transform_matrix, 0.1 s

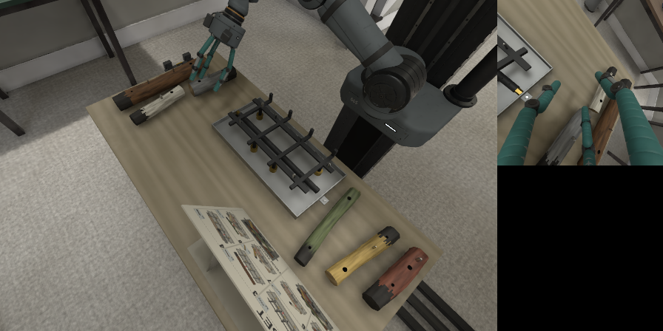R 452 -411 145, 65 4 -76, 76 0 65, 83. Base. Camera 772 186 714, -35 -37 -86, -77 63 4
matrix: -0.027 0.761 0.648 0.452 0.999 0.001 0.041 -0.411 0.030 0.648 -0.761 0.145; gripper: 0.083
base: 0.000 0.000 0.000

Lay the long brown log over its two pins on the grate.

matrix: -0.028 0.761 0.648 0.451 0.999 0.001 0.042 -0.411 0.032 0.649 -0.761 0.145
base: -0.001 -0.059 0.000
